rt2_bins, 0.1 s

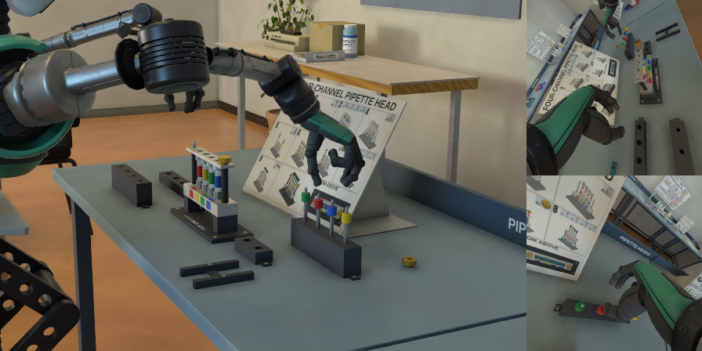R 602 -265 146, 0 1 -100, 96 -28 -1, 37, tips 14 21 124, 24 73 125, 6 72 125, -10 41 66, -22 39 59. L 490 219 217, 0 -1 -100, -49 87 -1, 33, tips 15 -23 125, 23 -71 125, 6 -71 126, -10 -40 66, -21 -39 60. Base. Camera -206 -1621 548, 43 87 -24, 90 -44 0

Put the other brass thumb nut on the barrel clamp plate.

0 139 113 123 128 128 131 156 128 128 128 128 128 128 128 128 128 128 128 128 128 128 128 128 128 128 128 128 128 165 128 128 128 128 128 128 128 128 128 128 128 128 128 128 128 128 128 128
